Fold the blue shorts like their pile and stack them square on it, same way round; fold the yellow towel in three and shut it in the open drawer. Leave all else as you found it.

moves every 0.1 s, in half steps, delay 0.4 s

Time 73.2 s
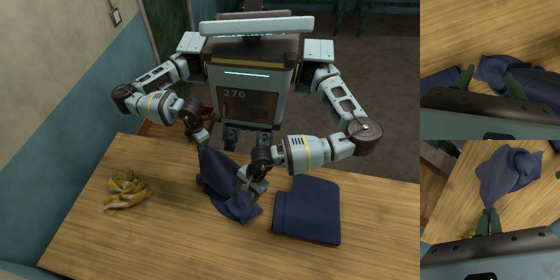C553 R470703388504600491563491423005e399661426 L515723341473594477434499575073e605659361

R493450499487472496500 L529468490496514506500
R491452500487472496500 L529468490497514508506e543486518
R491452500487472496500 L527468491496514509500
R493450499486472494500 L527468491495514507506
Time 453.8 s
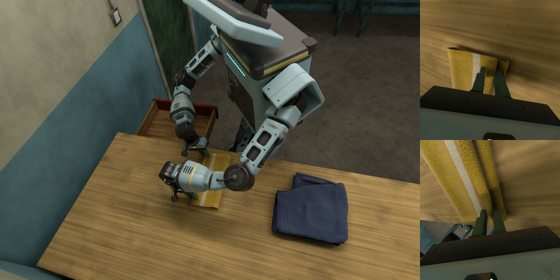C553 R471769420540591489413541527021e445707502 L457769361538591485413541528027e508699350

R498462496504498516500 L500462509504498516500
R504466495505498513500 L505466509505498513500e523486475
R504466495505498513500 L504466507505498513500
R503478496 L503478505
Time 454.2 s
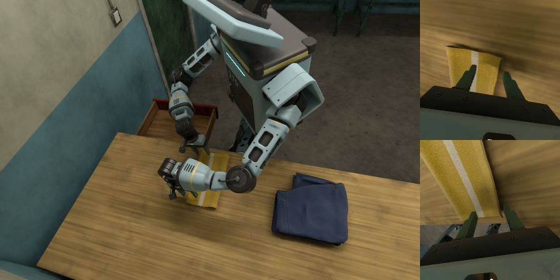C553 R466763421526596492408527529058e441702502 L452763363525596488408527529059e511697346

hold
R498500501500500500500
hold
R500504500 L499504498
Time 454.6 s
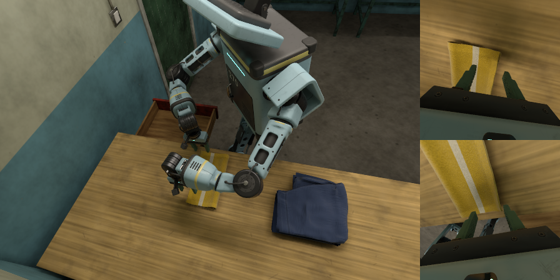C553 R466755420515599495405516528058e439696498 L452755365513599491405515528059e516694341

R501526497501500502500 L502526499501500502500
R501550497 L506550499
R501560497501502502500 L508560498499502503500
R499558498502502504500 L506556499500502504500
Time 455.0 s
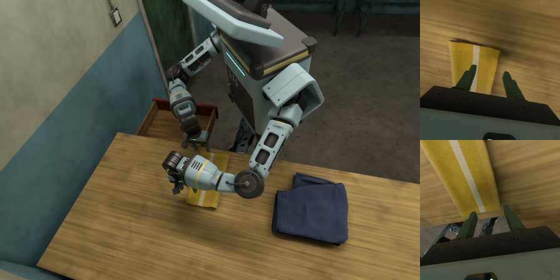C553 R466754420514599496405515528058e439696497 L452754365513599492405514528059e516694341

R500544500 L503544501
R500530500 L500532500
R500524500 L500524500
R500524500 L502524499
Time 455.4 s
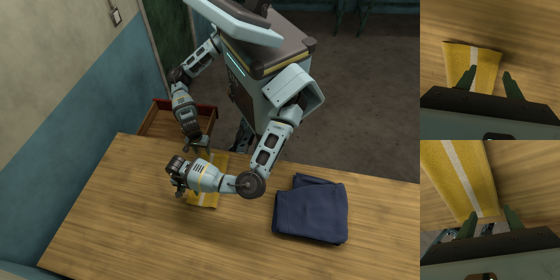C553 R466763420513599497405513529058e442700496 L453763365511599492405513529059e518698342

R500514500498500501500 L500514500
hold
hold
R500502500 L500502500
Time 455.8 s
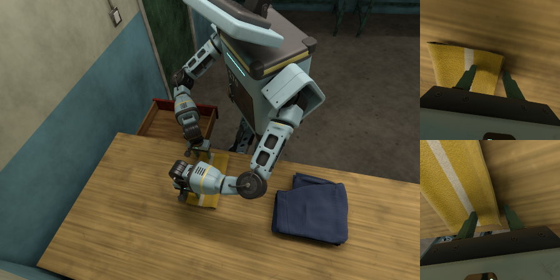C553 R466771420512599497405512529058e444703496 L454771365510599492405512529059e519701343

hold
R500504500501500502500 L500504500501502502500
R502506499502502504497 L501506502501502502497
R504506498503502501500 L503506501
R502504499501500497495 L504504500499500498494
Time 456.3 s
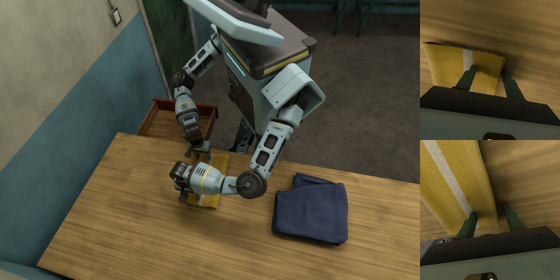C553 R466773420512599496405512529058e445704496 L454773365510599492405512529059e519702344

R504504498498500496500 L506504499
R504504498498500496494 L505504497500500496494
R505504497498500496500 L507504496
R504504498501500497494 L505504497498500496494
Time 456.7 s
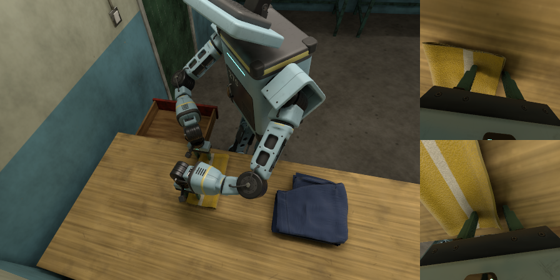C553 R466773420511599497405511530055e445704495 L454773365510599492405512530056e519702344

R506504499500500496500 L508504498498500496500
R505504497498500496494 L507504496498500496494
R505504497498500496500 L507504496500500496500
R505504497501500497493 L507504496500500496493
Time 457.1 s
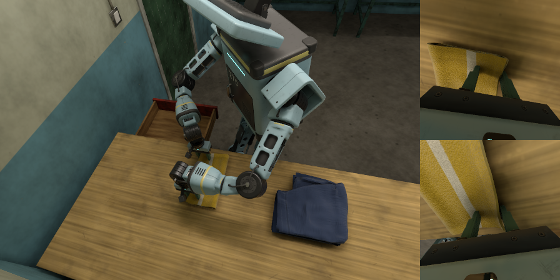C553 R468773419514599496406515530044e445705496 L455773364513599491406515530044e519702344

R508504498500500496500 L508504498498500496500
R506504499498500496493 L508504498498500496494
R506502499e499496498 L508504498
R506504499500502500490e500496496 L507504496500498500490
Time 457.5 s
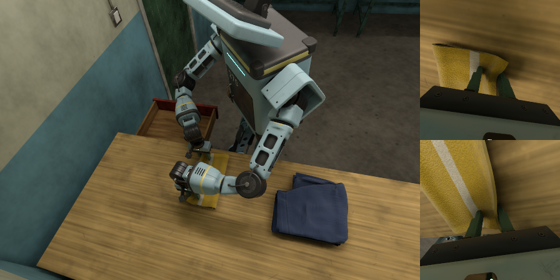C553 R469773419518598495406518529032e446705496 L456773364516598490406518530033e518702344

R508502498503500501490e502500495 L511502495500498500490
R508502498503500501493e502502495 L512504496500500500492
R506504499500500500493 L509504495500500500492
R503504501500500500495 L505504497500500500493
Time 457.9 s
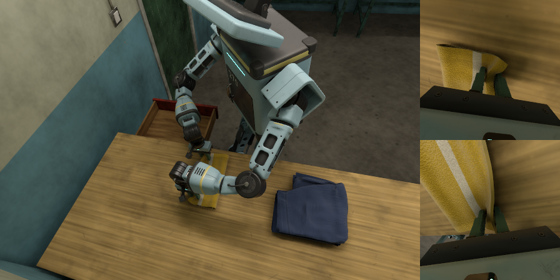C553 R470773418520598494407521529020e446705496 L458773364518598489407521530022e518702344

R501504502500500500495 L502506499500500500493
R501504502502500499495 L502506499500500500494
hold
hold
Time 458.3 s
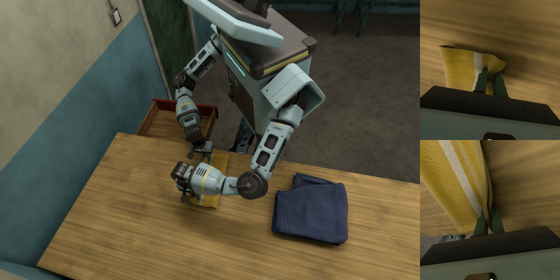C553 R472773418520598494407521529010e446705495 L459773363518598489407520529013e520702343

hold
hold
hold
hold
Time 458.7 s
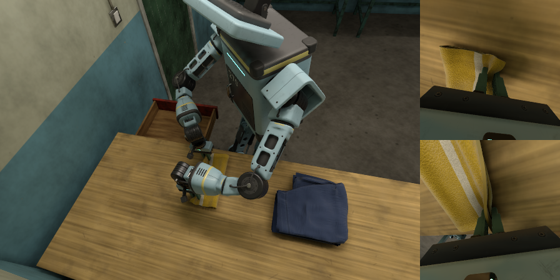C553 R472773418520598495407521529009e446705495 L459773363518598489406520529013e520702343

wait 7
R501502502 L502504499
R501496502 L502496499e498492496
R502486504 L504486498501502497500e496488493
R502474504 L504476498
R503466501499500498500 L504468498499500498500
R504462500 L504460498498500496500
R506464499500500496500 L505462497
R506464499 L505464497498500496500
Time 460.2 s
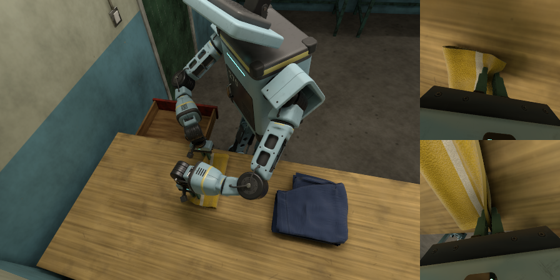C553 R472771418520598495407521529008e445704495 L460771363519598490407521530012e519700342

R504466500501500497500 L504466498
R503478501499500498500 L502480499
L502494499501500497500
hold
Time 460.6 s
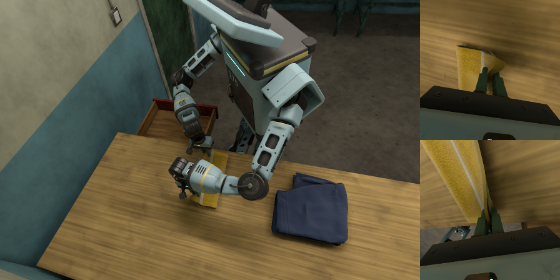C553 R473762418522597494407523529008e443702496 L461762363521597489407523530012e520697340

hold
hold
R503484501501500502500 L502484499499500503500
R503468501503500505500 L502468499501500506500
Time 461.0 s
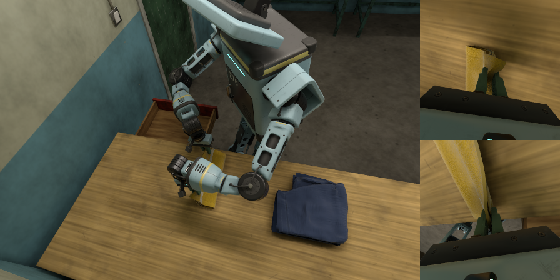C553 R473758418523597493407524529008e442700496 L461758363522597489408524530012e519696339

R504460498503500505500 L503460501501498506500
R504460500505500504500 L504460500501498506500
R504460498503500505500 L502460499501500506500
R504460498503500505500 L503460501501500506500
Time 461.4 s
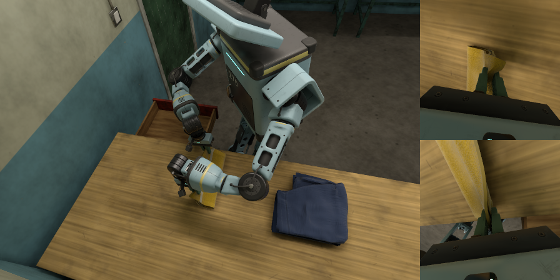C553 R473755418520598494407521529008e442699495 L461755363520597489407522530012e521694338

R504460500503498505500e493472486 L503460501501500506500e511478486
R502462504501498506500 L503462505502500508500
R495472525503500505500 L496470527503500505500
R488482551503500505500 L490482550503500505500
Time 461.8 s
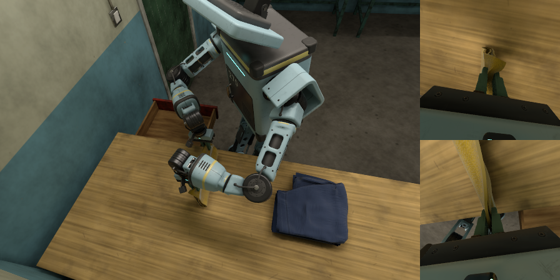C553 R474747417517598496406518530008e441695493 L462747363516598490406518529012e523692336

R485484562501500506500 L485486562501500506500
R485484562503500505500 L485484564501500506500e468494516
R485486559504500507500 L486484561503500505500e466484513
R485488559504500507500 L485486559503500505500e466490517
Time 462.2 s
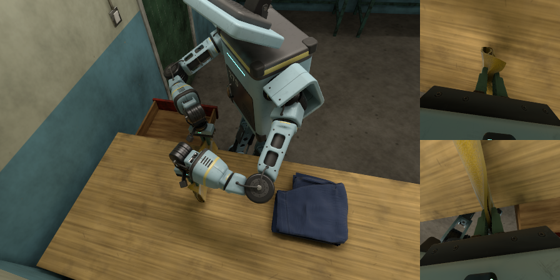C553 R474740421513599497405513530008e438690493 L462740367511599491405513529012e523689334

R483496563 L483496563502500504500e462504526
R479500565501500502500 L479500565
R479504565 L479506565501500502500e458506533
R479502565501500502500 L478504563e457490531
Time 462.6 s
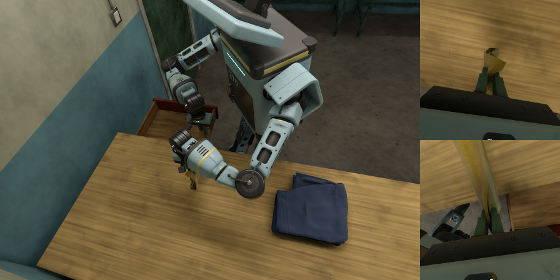C553 R470736434508600498405508530008e434688504 L458736380507599492405509529012e516688338

R479504565 L478504563502500504500e457490534
R478504563501500502500 L478502563e460500541
R479506565503500501500 L479506565501500502500e460508545
R479502565504500503500 L479504565e464506548
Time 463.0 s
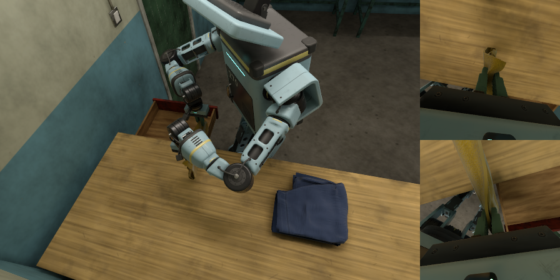C553 R466736449507600498405507530008e432687518 L454737395505600493405507529012e507689344

R479504565 L479504565e465506550
R479502565501500502500 L479502565502500504500
R479504565501500502500 L479506565
R481502559 L481504559
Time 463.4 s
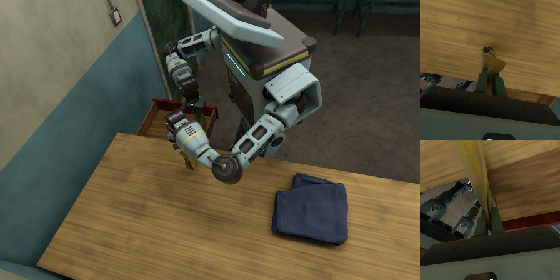C553 R461737465505600500405505530008e433685538 L448738410504600493405506529012e496689356

R487502536501500502500 L487502536
L497500511
hold
R502500499
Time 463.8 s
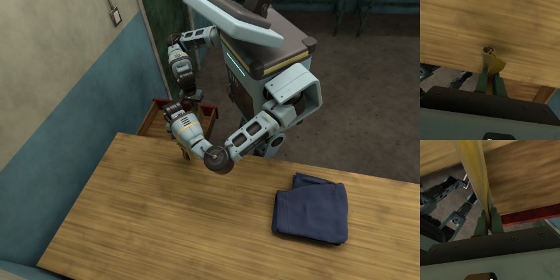C553 R457738477504600500405504530008e436683550 L444738423503600494404504529012e491690364

L500500500
hold
hold
hold
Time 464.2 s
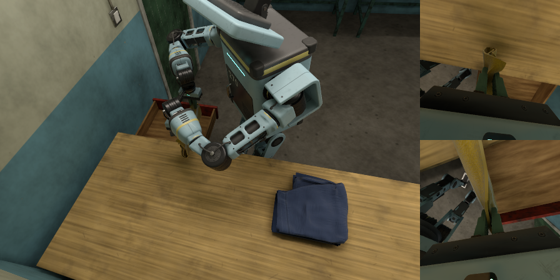C553 R456738480504600500405504530008e437682555 L443738426502600494404504529012e488690368

hold
R499500498
R498500496 L501500497498500501500 B500500499
R500500496500498500500 L503500492 B500499497
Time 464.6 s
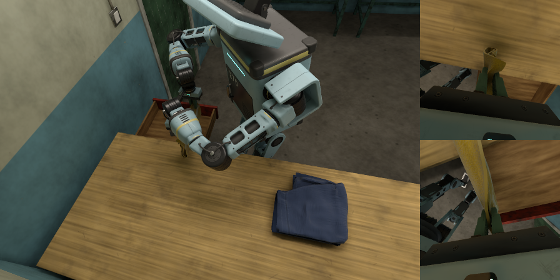C553 R456738480504600500405504530008e438682556 L443739426502600494404504529012e488690368

R501500493 L506500490501498502500 B500499494
R501500488500496500500 L507500487501496502500 B501498492
R502500486 L508500485500496500500 B501498491
R501500484501496502500 L509500482500496500500 B501497490
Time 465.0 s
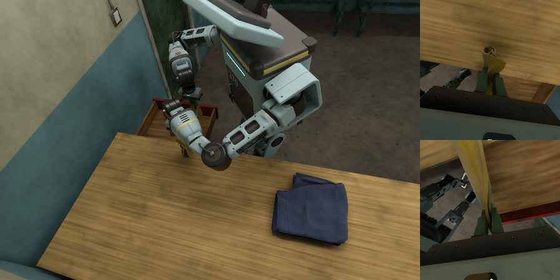C553 R456738480504600500405504530008e437682555 L443739426502600493405504530012e488690368

R502500481501494502500 L510500479500494500500 B501497488
R502500479498494501500e489496479 L512498476500494500500 B501496486
R502500479500494500500 L514498475500494500500 B502496484
R503498476500494500500 L517500471500494500500 B502496483
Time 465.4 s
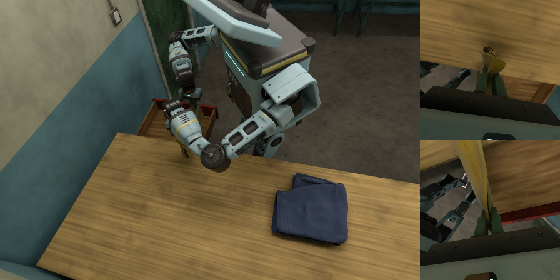C553 R456738480504600500405504530008e438682555 L443739426502600494405504529012e488691367

R502500472500492500500 L516502469500494500500 B502496482
R502500470500492500500 L518502466500492500500e518496469 B502495481
R505500470501492502500 L520500465500490500500 B502495480
R502500470501492502500 L518498466500492500500 B502494479
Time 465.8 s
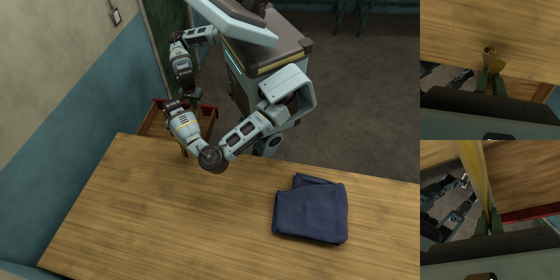C553 R456738480504600500405504530008e438682556 L443738426502600494404503529012e485691366

R503500467500490500500 L519500463500492500500 B502494478
R503500467500490500500 L521500462499490498500 B502494477
R504500464500492500500 L522500460500490500500 B502494477
R504498464500492500500 L522500460500490500500 B502494477
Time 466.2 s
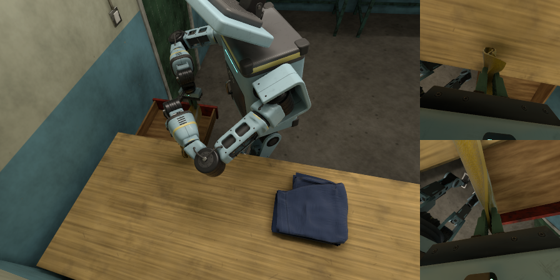C553 R456738480504600500405503530008e440683555 L443738425502600494404503529012e482691363

R504498464500490500500 L523500461500490500500 B502494477
R504500464501490502500 L522500460500490500500 B502494476
R505500466501490502500 L520500460500492500500 B502494476
R505500466498490501500 L520500460500490500500 B502494476
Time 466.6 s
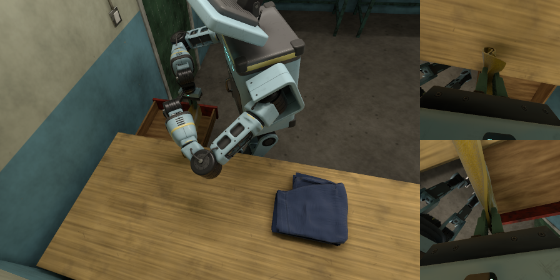C553 R456738479504600500405504530008e442685556 L443738425502600494404503529012e479691361

R503500467498490501500 L523500461500490500500 B502494477
R503500467500490500500 L522500464500492500500 B502495478
R503500467500492500500 L519500463500492500500e526488467 B502495478
R503500467500492500500 L519500463500492500500 B502495479
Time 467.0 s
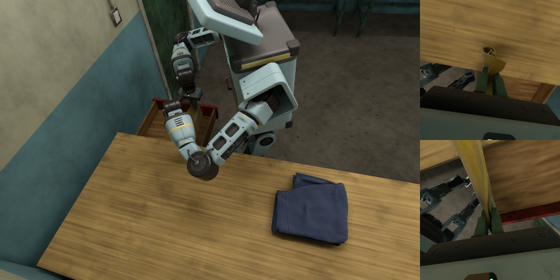C553 R456738479504600500404503529008e444685556 L443738425502600494404504529012e476691360

R502500470500492500500 L518500466500492500500 B502495480
R504500473501492502500 L518500469500492500500 B502495481
R505500475501492502500 L517500471500492500500 B502495482
R503500476500494500500 L515500472500494500500 B502496483
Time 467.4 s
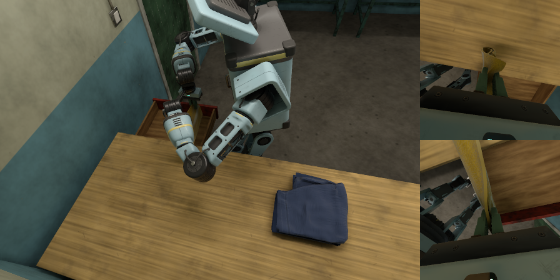C553 R456738479504600499405504529008e447686557 L443739425502600494404504529012e473690358

R502500477500494500500 L512500476500494500500 B501496485
R501500479500494500500 L511500478500494500500 B501496487
R503500483500496500500 L512500480498496501500 B501497488
R502500486500496500500 L511500481498496501500 B501498489
